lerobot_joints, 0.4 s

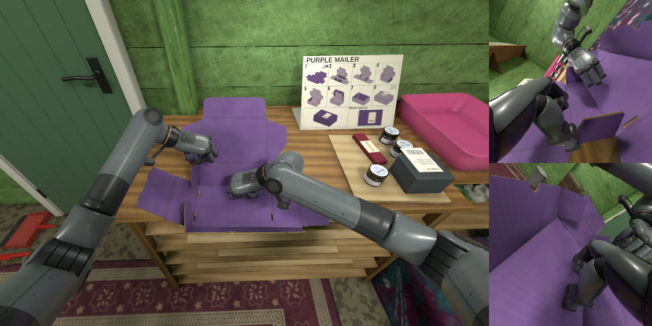R joints 39 39 -54 102 68 -48 -39, 549 17 4, 25 12 -96, 2 99 13, 6, tips 14 20 106, 25 42 64, 6 44 75, -13 40 67. L joints 35 27 -13 84 80 -80 -69, 631 116 82, 22 -26 -94, 3 96 -26, 11, tips 14 -15 108, 25 -42 64, 6 -44 75, -13 -40 67. Torso joints 623. Base. Head 0 45. Camera 127 0 581, 71 0 -70, 0 -100 0
{"right_j1.pos": 38.8, "right_j2.pos": 38.5, "right_j3.pos": -53.6, "right_j4.pos": 102.0, "right_j5.pos": 67.6, "right_j6.pos": -47.5, "right_j7.pos": -38.9, "right_grip.pos": 7, "right_thumb_x.pos": 13.9, "right_thumb_y.pos": 20.0, "right_thumb_z.pos": 106.0, "right_index_x.pos": 24.7, "right_index_y.pos": 41.9, "right_index_z.pos": 64.2, "right_middle_x.pos": 5.6, "right_middle_y.pos": 44.0, "right_middle_z.pos": 74.9, "right_ring_x.pos": -13.1, "right_ring_y.pos": 40.3, "right_ring_z.pos": 66.9, "left_j1.pos": 35.2, "left_j2.pos": 27.3, "left_j3.pos": -12.7, "left_j4.pos": 84.2, "left_j5.pos": 79.7, "left_j6.pos": -80.4, "left_j7.pos": -69.3, "left_grip.pos": 12, "left_thumb_x.pos": 13.7, "left_thumb_y.pos": -15.3, "left_thumb_z.pos": 107.6, "left_index_x.pos": 24.7, "left_index_y.pos": -42.0, "left_index_z.pos": 64.1, "left_middle_x.pos": 5.6, "left_middle_y.pos": -43.8, "left_middle_z.pos": 74.9, "left_ring_x.pos": -13.1, "left_ring_y.pos": -40.4, "left_ring_z.pos": 66.7, "t1.pos": 622.8, "forward.pos": 0.0, "left.pos": 0.0, "turn_left.pos": 0.0, "pan.pos": 0.1, "tilt.pos": 45.0}

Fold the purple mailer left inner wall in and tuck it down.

{"right_j1.pos": 37.9, "right_j2.pos": 37.8, "right_j3.pos": -53.9, "right_j4.pos": 99.3, "right_j5.pos": 70.0, "right_j6.pos": -46.0, "right_j7.pos": -42.3, "right_grip.pos": 12, "right_thumb_x.pos": 17.2, "right_thumb_y.pos": 15.1, "right_thumb_z.pos": 107.8, "right_index_x.pos": 24.3, "right_index_y.pos": 41.4, "right_index_z.pos": 64.6, "right_middle_x.pos": 5.6, "right_middle_y.pos": 44.0, "right_middle_z.pos": 74.3, "right_ring_x.pos": -13.1, "right_ring_y.pos": 40.3, "right_ring_z.pos": 66.2, "left_j1.pos": 29.7, "left_j2.pos": 28.4, "left_j3.pos": -12.3, "left_j4.pos": 93.4, "left_j5.pos": 78.6, "left_j6.pos": -80.1, "left_j7.pos": -64.5, "left_grip.pos": 11, "left_thumb_x.pos": 17.2, "left_thumb_y.pos": -15.4, "left_thumb_z.pos": 107.4, "left_index_x.pos": 24.3, "left_index_y.pos": -41.5, "left_index_z.pos": 64.6, "left_middle_x.pos": 5.6, "left_middle_y.pos": -43.7, "left_middle_z.pos": 75.0, "left_ring_x.pos": -13.1, "left_ring_y.pos": -40.4, "left_ring_z.pos": 66.0, "t1.pos": 621.5, "forward.pos": 0.2, "left.pos": 0.0, "turn_left.pos": 0.0, "pan.pos": 0.1, "tilt.pos": 44.9}
